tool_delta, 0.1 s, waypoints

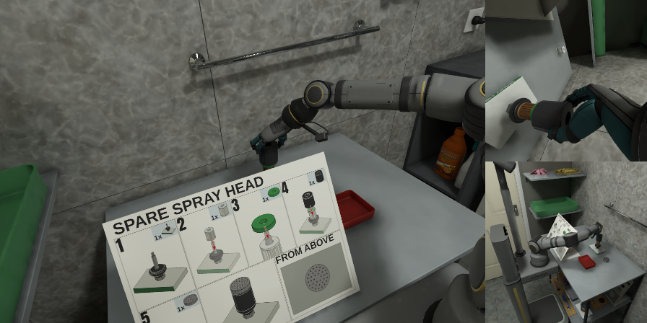R 31 416 687, -14 84 53, -97 0 -26, 48, tips 13 10 105, 18 70 105, 3 70 105. Base. Camera 575, -6 55 83, 99 10 0

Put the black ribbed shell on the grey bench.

R488482484500501500486t499511499i500492499m501494499 B500499500
